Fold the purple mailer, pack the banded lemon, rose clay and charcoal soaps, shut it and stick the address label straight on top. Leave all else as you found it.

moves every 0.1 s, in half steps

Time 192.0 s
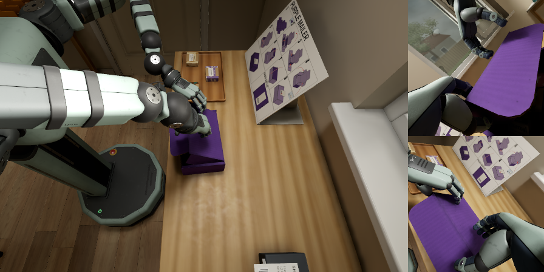C563 R490632322463592511589531533060t512503605i518575605m503575605r489577602e435538277 L495645350539588473425548545031t511485604i518440606m503442605r489448603e438591441

R492514529489496498500t500496500i500504500m500505500r500505500 L504470523t500501500i501500500e479490519
R492510509487494496500t500492500i500509500m500509500r500509500 L505464521501502499500i501500500m500499500r500499500e481484518
R494502500494496497500t500494500m500508500r500506500 L506474508504506501500
R497500497m500506500r500502500 L511482497507516507500t500501500i499497500m500496500r500496500
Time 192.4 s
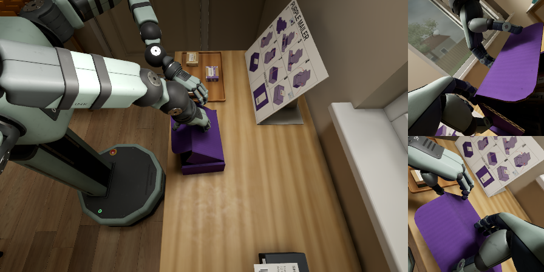C563 R489634326465593504589532533074t512496605i518582605m503582605r489584602e436538283 L496640354539588473426547547032t511486604i519440605m503441605r489447603e435588444

Ri500502500m500502500 L520486494512524511500t501500500r500495500
L521488495513530512500t501503500i499495500m500494500r500490500
Rm500499500 L520490494515532514500t501501500i500499500m500498500
L520492494515532514500t501504501i500496500m500496501r500491500
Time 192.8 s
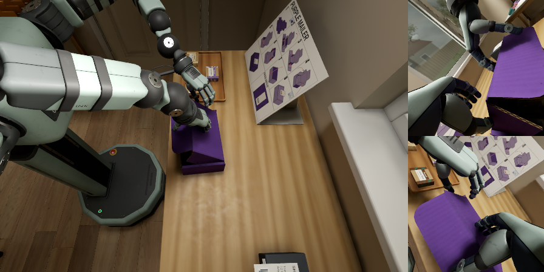C563 R489634325464593504589532533077t512495605i518585605m503584605r489584602e436538283 L500638353525593475433536565039t512488604i518436606m503436605r489438603e438582441

L521492492515532514500t500501501i500499500m500499501r500496499
Ri500499500 L524496489515532514500t500504500i500496500m500495500r500495499
L528498485515532514500t500501500i500499500m500499500r500499500
L533504476515532514500t500504500i500496500m500496500r500496500
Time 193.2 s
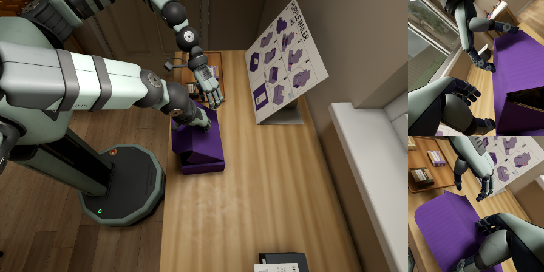C563 R489634325465593504589532533076t512495605i518584605m503584605r489584602e436538283 L505637351510598481448522583045t512491605i518433606m503433605r489432602e444577432

Ri500499500 L539508468515532514500t500506500i500494500m500494500r500494500
L544516453515532514500t500504500
Ri500498500 L548524441515532514500t500500499i500499500m500498500r500498500
L546530439513528512500t500499500i500499500m500499500r500499500
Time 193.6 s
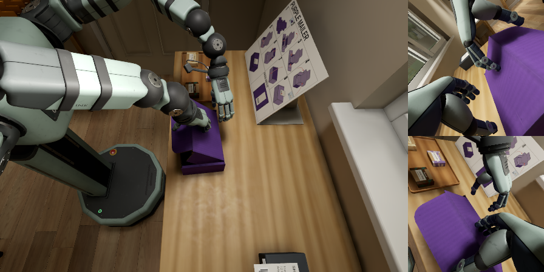C563 R489634325465593504589532533076t512495605i518584605m503584605r489584602e436538283 L514641343496599490468508594054t512495605i518428606m503428606r489427602e454576410

L539534444510522510500
Ri500499501 L534536452507516507500
L520544467504512504500
L507554484503506500500
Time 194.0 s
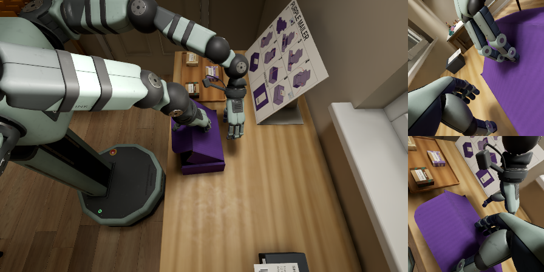C563 R489634325465593504589532533076t512495605i518584605m503584605r489584602e436538283 L521649333489599497481501598054t512494605i518427606m503427606r489427602e459586384

L499564499
L493566502
L487556502
L483540501
